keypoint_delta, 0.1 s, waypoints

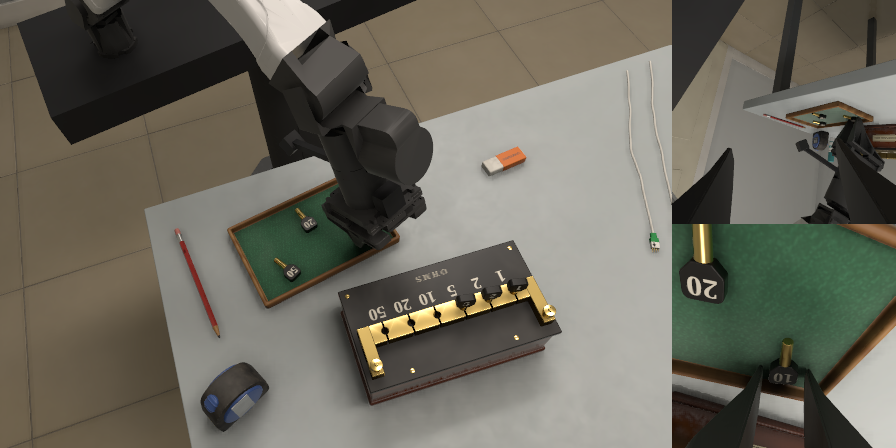R 8 630 349, 26 92 -30, 74 0 67, 31. L 34 494 740, -44 60 -66, 89 22 -40, 75. Camera 648, -4 87 50, 100 5 0

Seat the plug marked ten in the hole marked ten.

R500500500516500512485500483 L500500500
